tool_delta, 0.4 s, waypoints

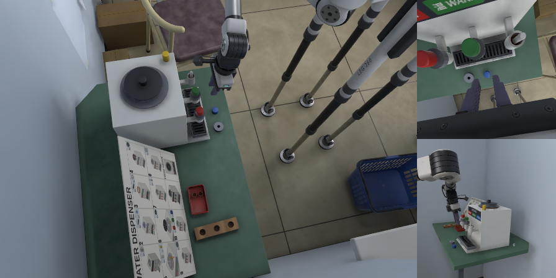R 62 943 542, -21 98 -4, -21 0 98, 25. Base. Camera 1121, 5 94 35, 100 -5 0

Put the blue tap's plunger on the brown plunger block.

R555557465500500500500 B500500500
